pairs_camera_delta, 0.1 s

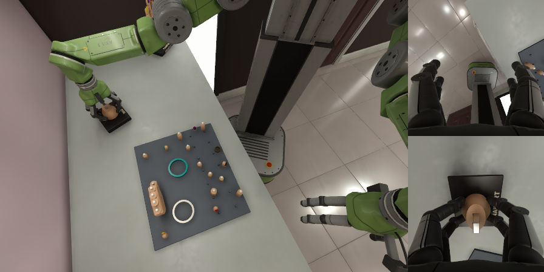R -377 -98 741, 0 47 88, 75 -59 31, 36, tips 19 -26 146, 18 26 146, -18 26 146, -18 -26 146. L 311 192 429, 1 48 88, -97 -20 13, 126, tips 18 74 147, 18 -74 147, -18 -74 147, -18 74 147. Base. Camera 638, -1 -48 -87

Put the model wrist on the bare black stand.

R: position x=+0 y=+0 z=+0 rotation rx=+0.1 ry=+0.0 rz=+0.0 grip=+2 thumb thumb_x=+0 thumb_y=-2 thumb_z=+0 index index_x=+0 index_y=+1 index_z=+0 middle middle_x=+0 middle_y=+1 middle_z=+0 ring ring_x=+0 ring_y=-1 ring_z=+0 | L: position x=+0 y=+0 z=+0 rotation rx=+0.0 ry=-0.1 rz=+0.0 | base forward=+0 left=+0 turn_left=+0.0
